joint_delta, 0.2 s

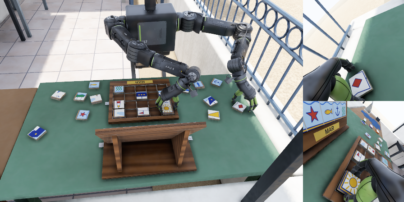R joints 91 -18 -103 44 80 -115 148, 514 -11 24, 1 0 -100, 0 -100 0, 51, tips 15 13 124, 24 79 125, 6 79 125, -10 43 56, -22 42 51. L joints 77 70 -85 102 49 -74 82, 512 389 11, 1 0 -100, -75 -67 -1, 79, tips 15 0 124, 23 -94 125, 6 -94 125, -10 -41 66, -21 -39 60. Torso joints 340. Base. Camera 1236 -197 793, -71 10 -70, 11 99 3

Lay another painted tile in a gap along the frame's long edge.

R500496499490497502494485t501516498i499492499m500493499r500500500l501499501 L498498500500498501504501t500500500i500500500m500500500r500501500l501500500 B500500500
